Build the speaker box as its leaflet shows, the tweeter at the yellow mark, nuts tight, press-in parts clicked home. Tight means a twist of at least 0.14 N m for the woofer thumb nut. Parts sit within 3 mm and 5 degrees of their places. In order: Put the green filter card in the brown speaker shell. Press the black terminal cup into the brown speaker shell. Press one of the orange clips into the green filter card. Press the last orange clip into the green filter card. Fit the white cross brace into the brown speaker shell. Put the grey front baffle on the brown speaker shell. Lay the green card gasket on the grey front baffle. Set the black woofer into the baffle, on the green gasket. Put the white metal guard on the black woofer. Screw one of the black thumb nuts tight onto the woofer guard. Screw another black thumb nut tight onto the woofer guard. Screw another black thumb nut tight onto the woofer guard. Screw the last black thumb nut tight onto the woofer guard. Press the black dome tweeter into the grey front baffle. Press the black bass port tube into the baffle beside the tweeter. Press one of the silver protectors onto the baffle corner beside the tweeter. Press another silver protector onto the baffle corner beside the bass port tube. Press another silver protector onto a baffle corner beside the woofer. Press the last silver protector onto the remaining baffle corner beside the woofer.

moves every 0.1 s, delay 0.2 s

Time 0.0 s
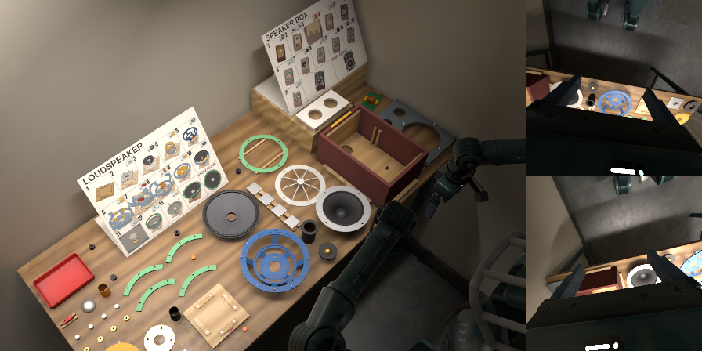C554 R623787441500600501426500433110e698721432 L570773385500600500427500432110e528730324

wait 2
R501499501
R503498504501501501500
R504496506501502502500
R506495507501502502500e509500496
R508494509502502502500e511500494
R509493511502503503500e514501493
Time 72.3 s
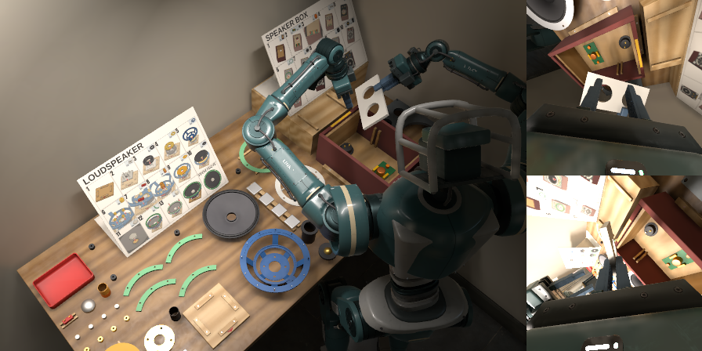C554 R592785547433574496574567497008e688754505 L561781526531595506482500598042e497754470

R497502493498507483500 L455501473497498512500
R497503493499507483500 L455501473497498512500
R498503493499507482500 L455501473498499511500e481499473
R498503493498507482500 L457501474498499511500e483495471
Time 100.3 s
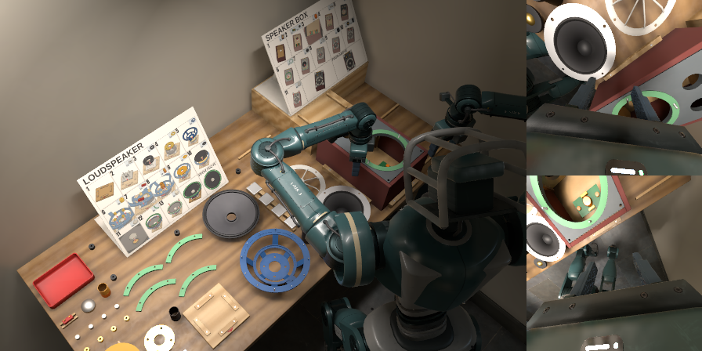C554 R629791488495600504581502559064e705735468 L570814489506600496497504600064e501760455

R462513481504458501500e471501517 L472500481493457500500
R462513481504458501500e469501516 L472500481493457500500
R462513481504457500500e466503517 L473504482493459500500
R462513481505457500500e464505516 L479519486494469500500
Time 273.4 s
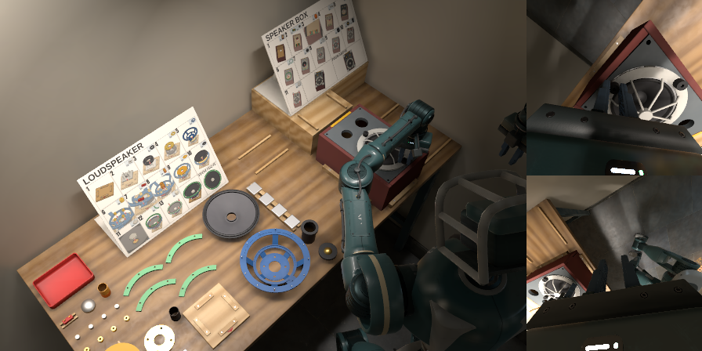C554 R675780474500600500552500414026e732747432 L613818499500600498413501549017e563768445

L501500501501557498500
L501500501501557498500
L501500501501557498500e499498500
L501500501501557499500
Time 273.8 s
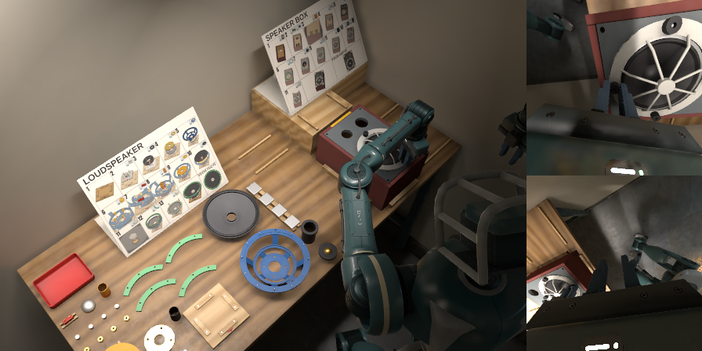C554 R675779474500600500552500414026e732747432 L613819499500600498468502595017e562768445

L501500501501556499500
L501500501501557499500
L501500501501556498500
L501500501501557498500e499498500
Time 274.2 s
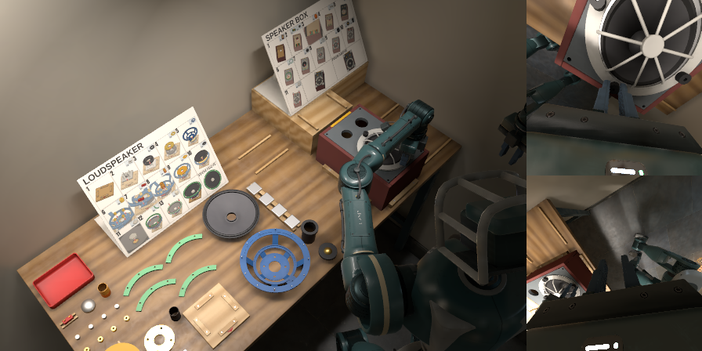C554 R675780474500600500552500414026e732747432 L613819499500600498549502587017e563768445

L501500501501557498500
L501500501501556499500
L501500501501556498500
L501500501501553498500e497499499
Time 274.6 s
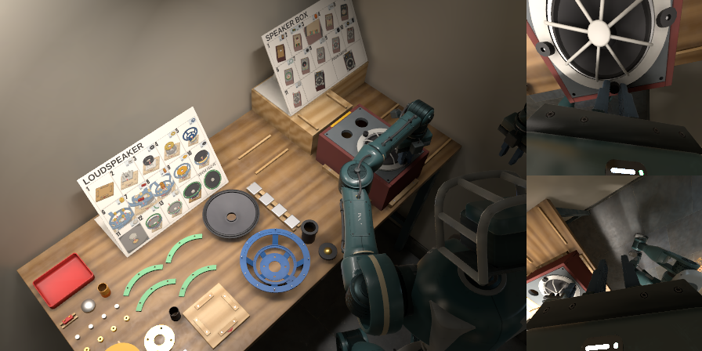C554 R675780474500600500552500414026e732747432 L613819499500600498598500522017e563768445

L501500501501533498500
L501500501501512499500
hold
L501500500500500499500
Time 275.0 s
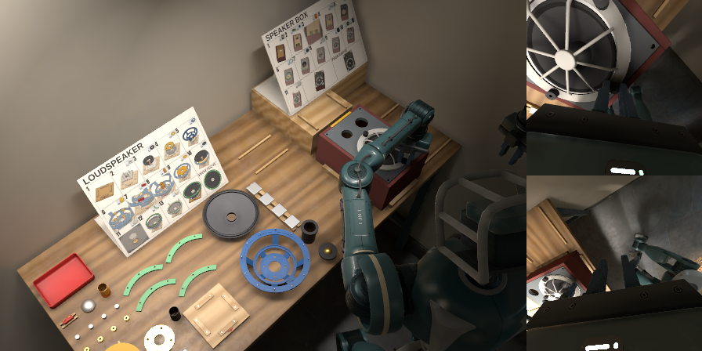C554 R675780474500600500552500414026e732747432 L613819499500600498593499462017e563768445

L501500500500500499510
L501500500500500499506
hold
hold
L499500501500496500500
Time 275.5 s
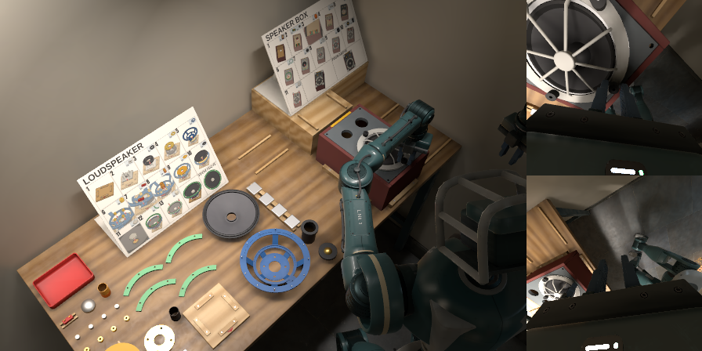C554 R675780474500600500552500414026e732747432 L614819499501600498592498462023e563768445

L499500500500476501500
L500500500500456501500
L500500500499446501500
L500500500499444501500e500497499
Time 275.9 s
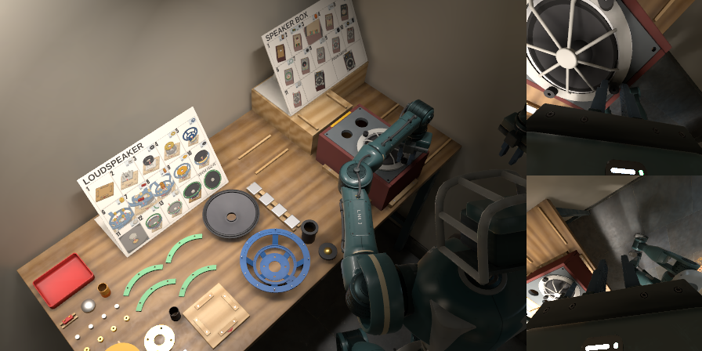C554 R675780474500600500552500414026e732747432 L613819499501600498599499485023e562768445

L500500500499444501500
L500499500499443501500
L500500500500444501500
L500501500500444501500
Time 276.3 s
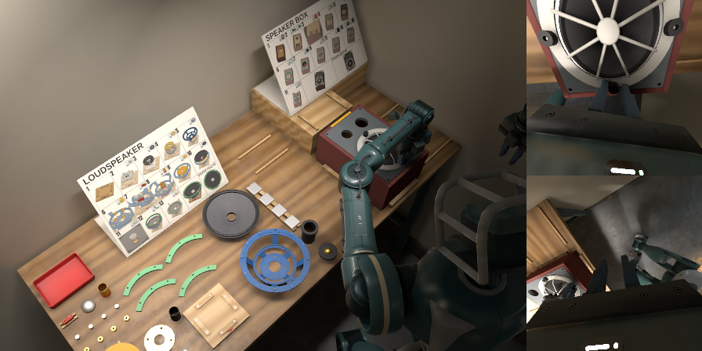C554 R675780474500600500552500414026e732747432 L613819499501600498584500554023e563768445

L500500500499444500500e499497500
L500500500499444500500
L500500500499444501500
L501500500499443501500
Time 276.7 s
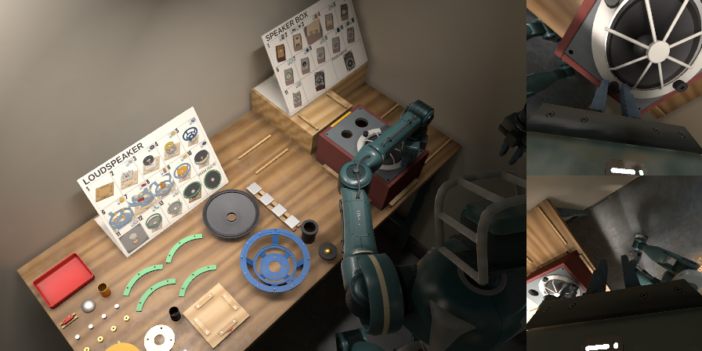C554 R675780474500600500552500414026e732747432 L613819499501600498506502600023e562767445

L500500500499444501500
L499500500499445501500e501498501
L500500500499444501500
L500500500499443501500
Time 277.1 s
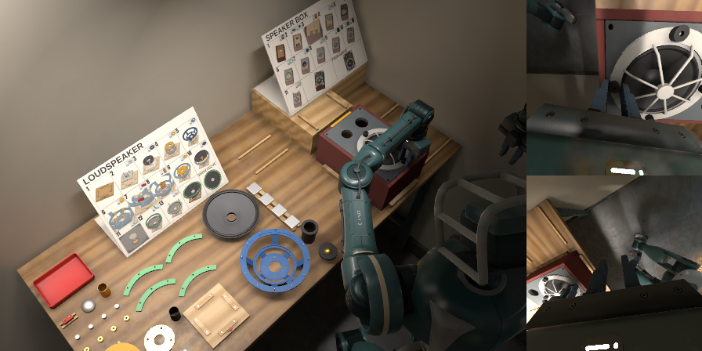C554 R675780474500600500552500414026e732747432 L613819499501600498430502571023e562768445

L500500500499443501500
L500500500499444501500e499498499
L500500500499445501500
L500500500500444501500
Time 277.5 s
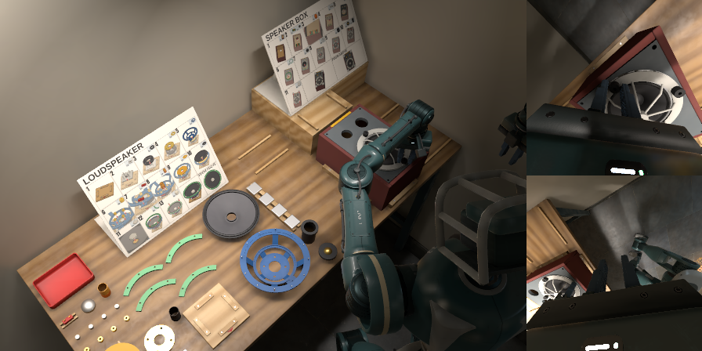C554 R675780474500600500552500414026e732747432 L613819500501600498400501505023e563768445

L500500500500443501500e499498500
L500500500499444500500
L500500500499443500500
L500500500499443501500
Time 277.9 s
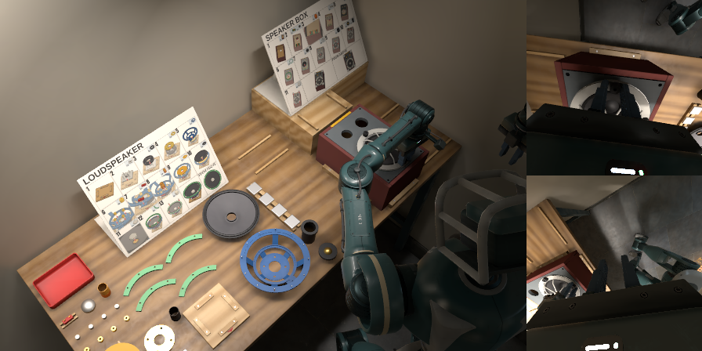C554 R675780474500600500552500414026e732747432 L613819499501600498428499430023e563767445

L500500500499444501500e500499500
L500500500500448501500
L499500500500467501500
L500500500500487500500
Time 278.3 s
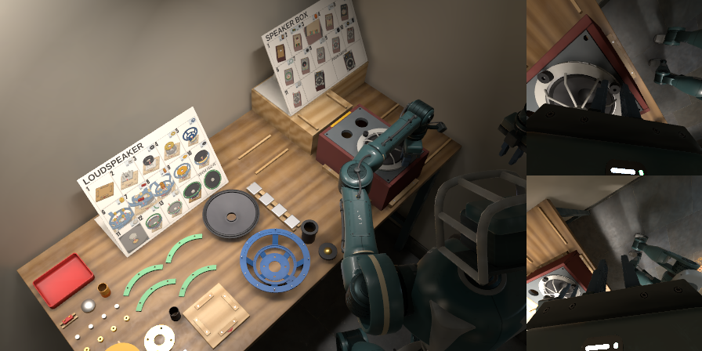C554 R675779474500600500552500414026e732747432 L614819499501600498504498400023e563767445

L501500500500498500500
hold
L500500500500501500491
hold
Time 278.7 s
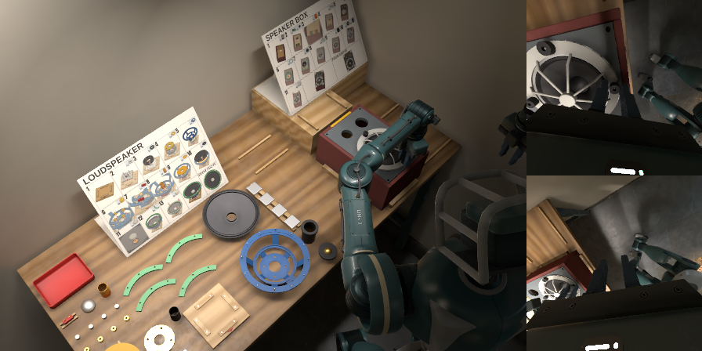C554 R675780474500600500552500414026e732747432 L613819499501600498533498406023e562767445

L500500500500500500500
hold
L500500500500504500500
L500500500500523500494
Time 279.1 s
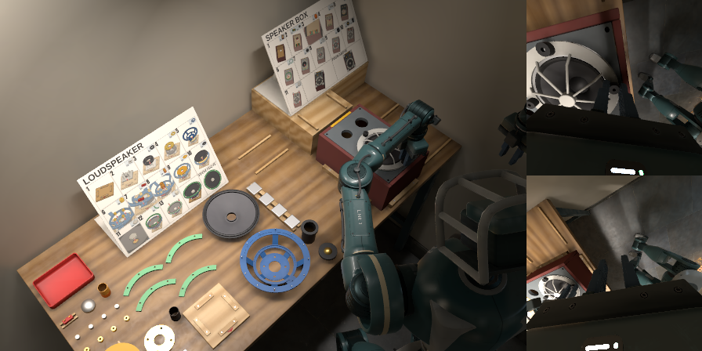C554 R675780474500600500552500414026e732747432 L613819499501600498533498406017e562767445

L500500500501544499500e499497500
L500500500501554499500
L499500501501555499500
L500500501501556499500
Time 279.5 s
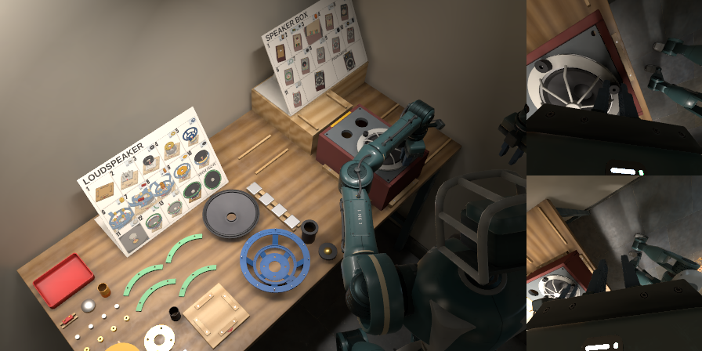C554 R675780474500600500552500414026e732747432 L614819499501600498490498401017e562767445

L500500501501556499500
L500500501501556499500e500499500
L500500501501556499500
L500500502501556499500
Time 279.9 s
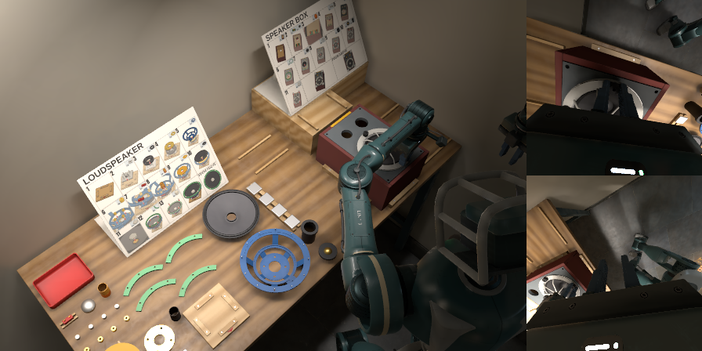C554 R675779474500600500552500414026e732747432 L613819499501600498426499433017e562768445

L500500502501556499500e500498499
L500500501501556498500
L500500501501556498500
L501500501501556498500
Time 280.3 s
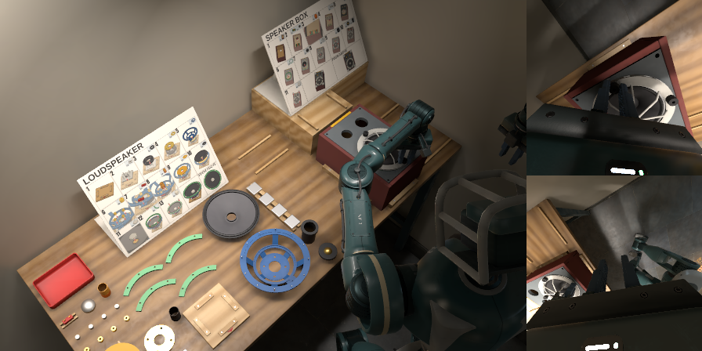C554 R675780474500600500552500414026e732747432 L613819499500600498400501510017e563767445

L501500501501556499500
L501500501501557499500e501498500
L501500501501556498500
L501500500501556498500
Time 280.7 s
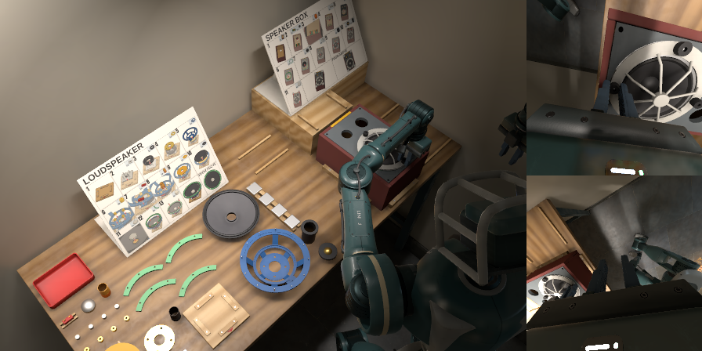C554 R675779474500600500552500414026e732747432 L613819499500600498449502586017e563768445

L501500500501557499500
L501500500501557499500e500498500
L501500500501556499500
L501500500501556499500
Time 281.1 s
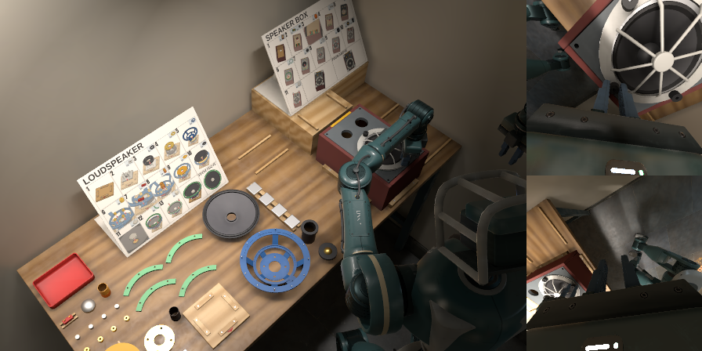C554 R675780474500600500552500414026e732747432 L613819499501600498520502598017e562768445

L501500500501557499500
L501500499500556499500e501498500
L501500499500556499500
L501500499501556498500
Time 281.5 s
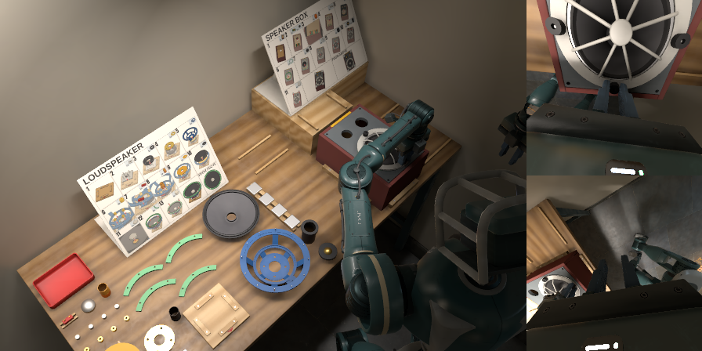C554 R675780474500600500552500414026e732747432 L613819500500600498586500551017e563768445

L500500499501553498500
L500500499500534499500
hold
hold
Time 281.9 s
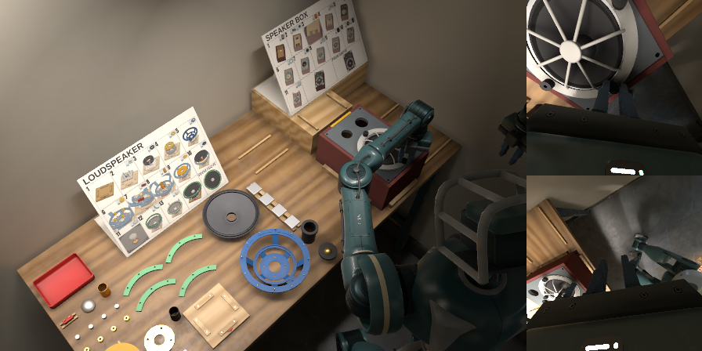C554 R675780474500600500552500414026e732747432 L613819500501600499594499466017e562768445

hold
L500500499500500500510
L500500499500500500506
hold
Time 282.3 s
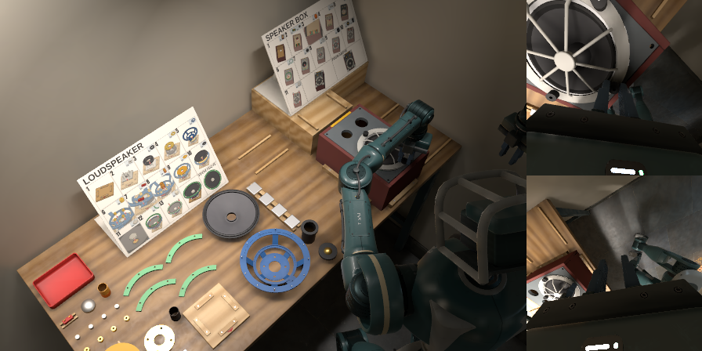C554 R675780474500600500552500414026e732747432 L613819500501600498593499462017e562768445

hold
L500500501500487500500
L500500500499465500500e500497500
L500500500499450501500
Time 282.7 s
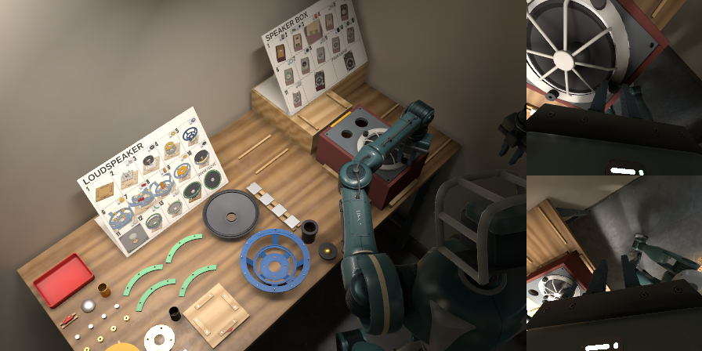C554 R675780474500600500552500414026e732747432 L613819499501600498592499462023e562768445

L499499500499445501500
L500500500499444501500
L500500500499444501500e501497500
L501500500499443501500
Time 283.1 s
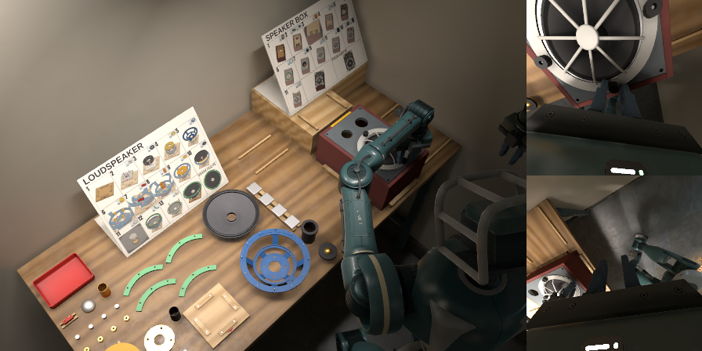C554 R675780474500600500552500414026e732747432 L613819499501600498594500535023e562768445

L500499500500443501500
L500500500499444501500
L499500500499444501500
L500500500499444501500e499497499
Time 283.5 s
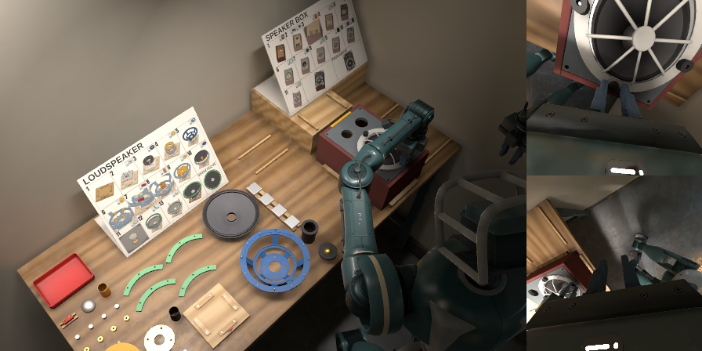C554 R675780474500600500552500414026e732747432 L614819499501600498546501589023e562768445

L500500500499444501500
L500500500499444501500
L500500500499444501500
L500500500499444501500
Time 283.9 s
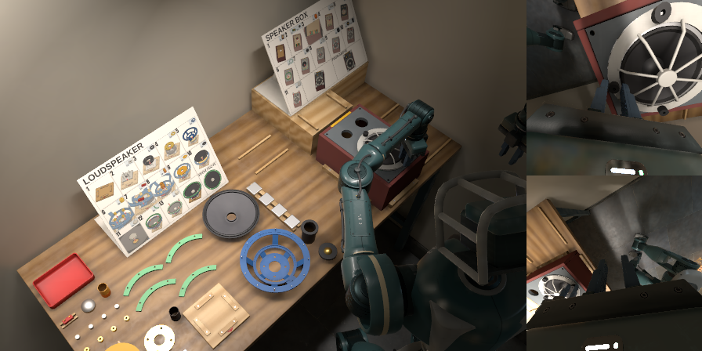C554 R675780474500600500552500414026e732747432 L613819499501600498455502589023e563768445

L500500500500443501500e499497500
L500500500500444501500
L499500500499444501500
L500500500499445500500
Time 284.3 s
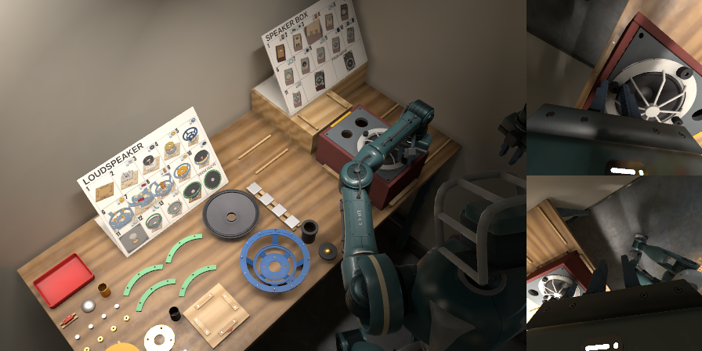C554 R675780474500600500552500414026e732748432 L613819499500600499403501526023e562767445

L501500500499444500500
L500500500499443501500e499498499
L500500500499444501500
L500500500499445501500
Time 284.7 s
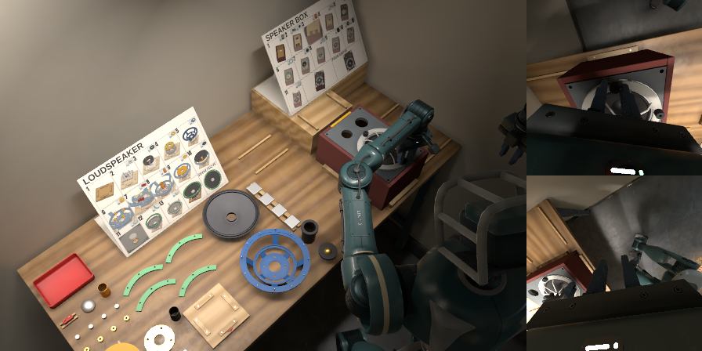C554 R675780474500600500552500414026e732747432 L613819499501600498416500446023e562768445

L500500500499444501500
L500500500499443501500e500497500
L500500500500444501500
L500500500500456501500
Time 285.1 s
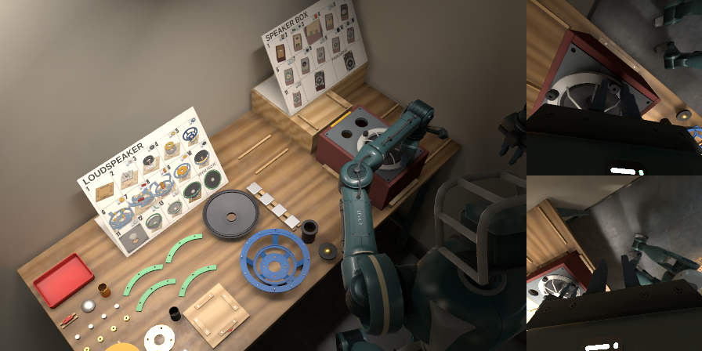C554 R675780474500600500552500414026e732747432 L613819499501600498483498401023e563767445

L500500500500478500500
L500500500
hold
hold
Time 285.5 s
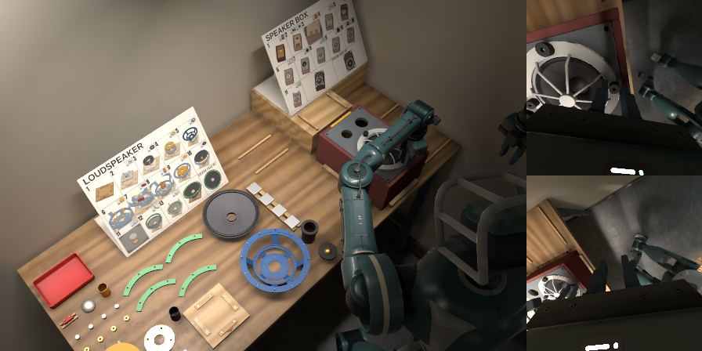C554 R675780474500600500552500414026e732747432 L613819499501600498534498406023e562767445

L500500500500501500491
hold
hold
L500500500500500500494
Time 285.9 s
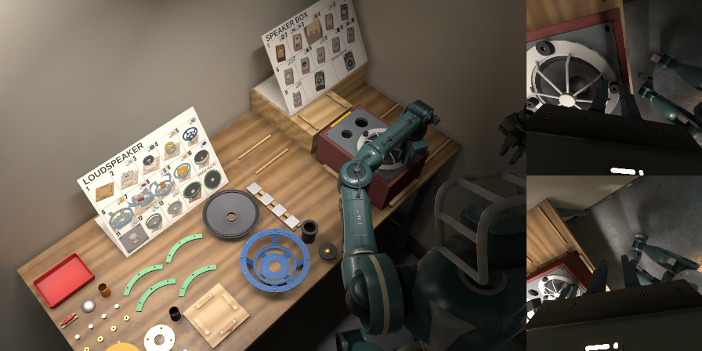C554 R675780474500600500552500414026e732747432 L613819499501600498533498406018e562767445

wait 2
L500500500500512500500
L500500500500534500500
L500500500501551499500e501498501
L500500500501556499500
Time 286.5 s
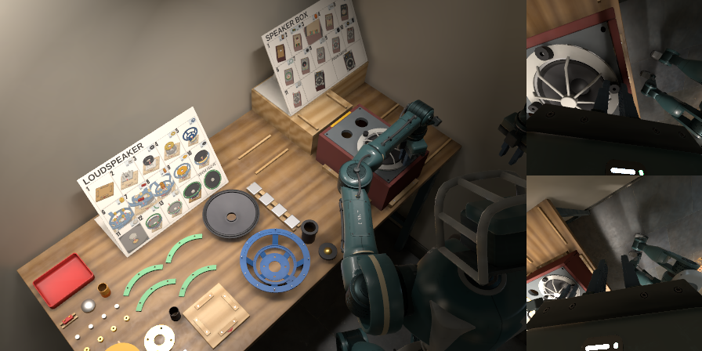C554 R675780474500600500552500414026e732747432 L613819499501600498520498402017e562767445

L500500500501556499500
L500500500501556499500
L500500500501556499500e499500500
L500500500501555499500
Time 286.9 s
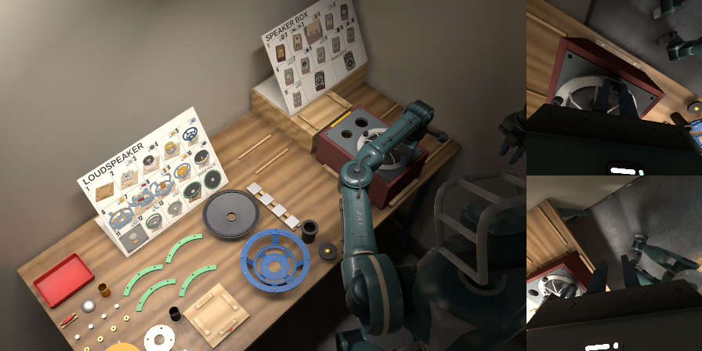C554 R675780474500600500552500414026e732748432 L613819499501600498433499426017e562768445

L500500500501556499500
L500500500501557499500e501500501
L500500500501556499500
L500500500501556499500
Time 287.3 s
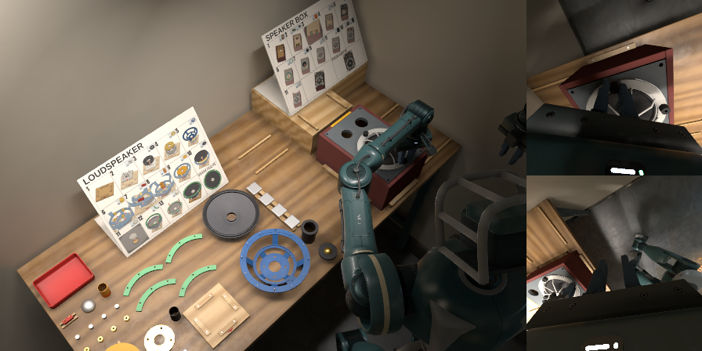C554 R675780474500600500552500414026e732747432 L613819499501600498400501500017e562768445

L500500500500556499500e500498499
L500500500500556499500
L500500500501556499500
L500500500501556499500
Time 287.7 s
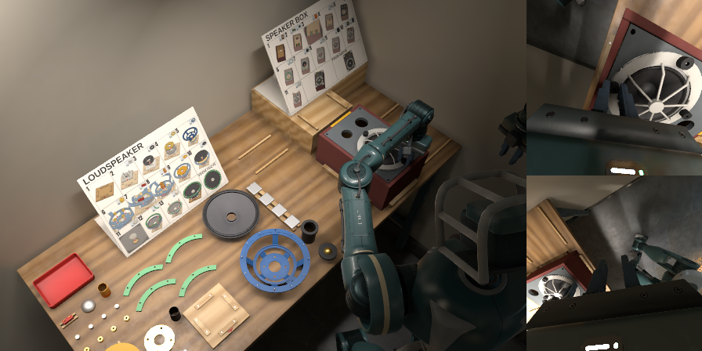C554 R675779474500600500552500414026e732747432 L613819499501600498433502574017e562767445

L500500500501556499500
L500500500501556499500e501498501
L500500500501555499500
L500500500501556499500
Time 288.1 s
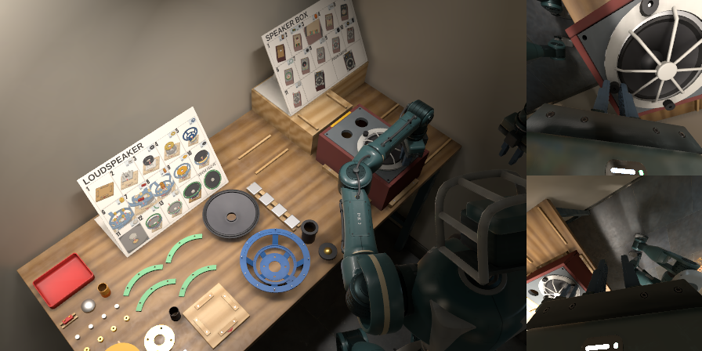C554 R675780474500600500552500414026e732747432 L613819499501600498510502599017e562768445

L500500500501557499500
L500500500501556499500e501498501
L500500500501556499500
L500500500501556499500
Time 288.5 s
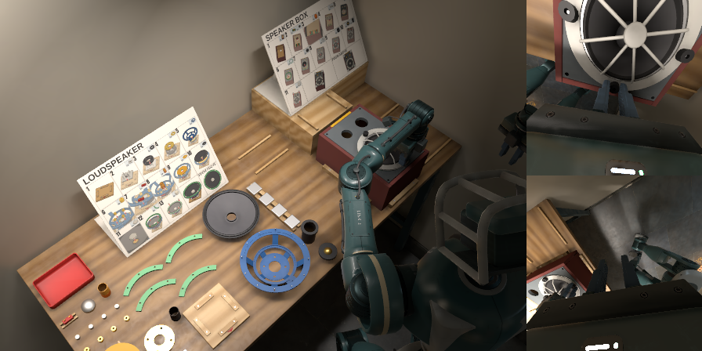C554 R675780474500600500552500414026e732747432 L613819499501600498574501568017e562768445

L500499500501556499500
L500499500501556499500e499498500
L500499500501544499500
L500499500500522499500
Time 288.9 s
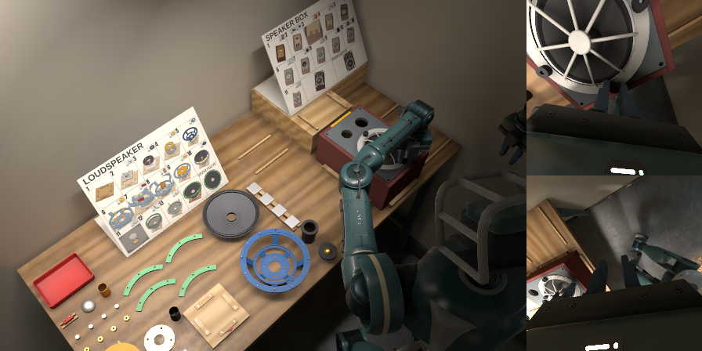C554 R675780474500600500552500414026e732747432 L613819499500600498598499481017e563768445

hold
hold
L500499500500500500510
L500499500500500500506
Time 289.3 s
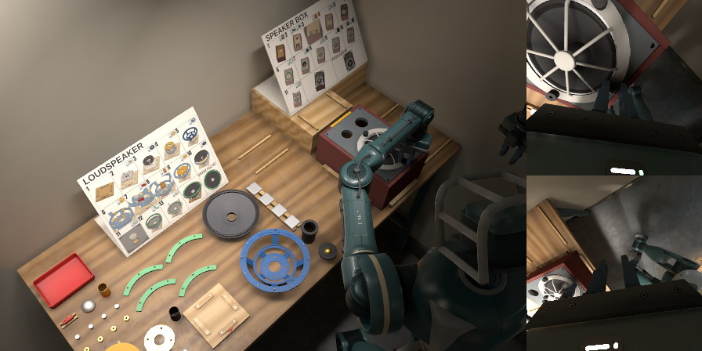C554 R675780474500600500552500414026e732747432 L613819499501600498593499462017e562768445

hold
hold
L500501500500496500500
L500501500500477500500
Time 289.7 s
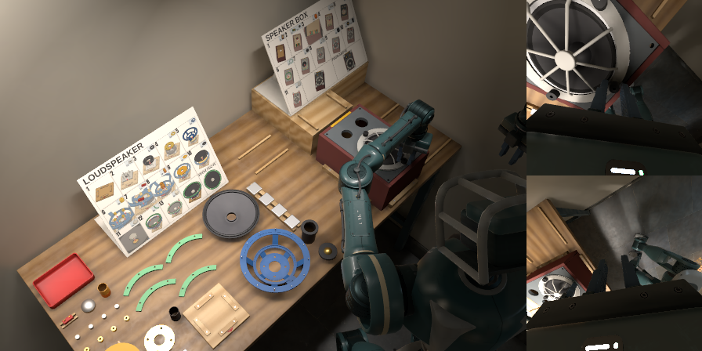C554 R675780474500600500552500414026e732747432 L613818499501600498593499462023e562768445

L500500500499456500500
L500500500499446500500e501498501
L500500500499445501500
L500500500499444501500
